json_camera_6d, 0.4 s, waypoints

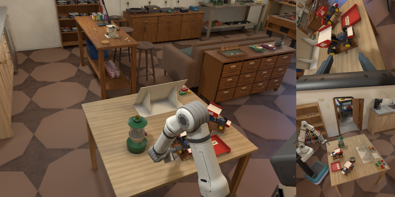R 142 299 1327, 45 13 89, 31 91 -29, 70. Base. Camera 1148, 5 -84 -54
{"arm": {"position": [0.142, 0.299, 1.327], "rotation": [0.841, -0.401, -0.364, 0.308, 0.907, -0.288], "gripper": 0.070}, "base": [0.000, 0.000, 0.000]}

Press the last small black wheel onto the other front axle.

{"done": true}
